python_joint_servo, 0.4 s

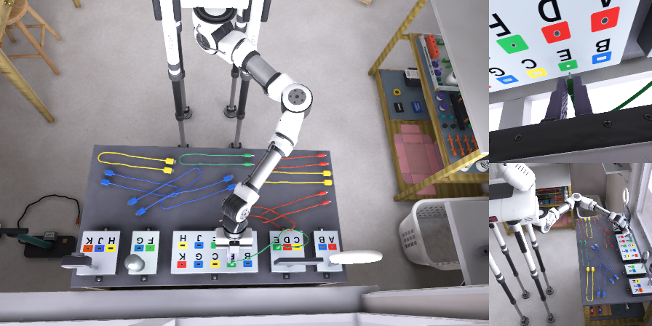R joints -45 93 105 86 -70 -51 -47, 924 27 872, 52 -3 -85, 7 100 1, 11. Torso joints 665. Base. Camera 1049 -59 1980, -38 13 -92, 9 99 10
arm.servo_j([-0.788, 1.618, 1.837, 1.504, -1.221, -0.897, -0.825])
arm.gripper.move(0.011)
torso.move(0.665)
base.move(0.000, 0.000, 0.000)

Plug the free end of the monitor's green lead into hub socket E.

arm.servo_j([-0.788, 1.607, 1.843, 1.504, -1.207, -0.892, -0.831])
arm.gripper.move(0.000)
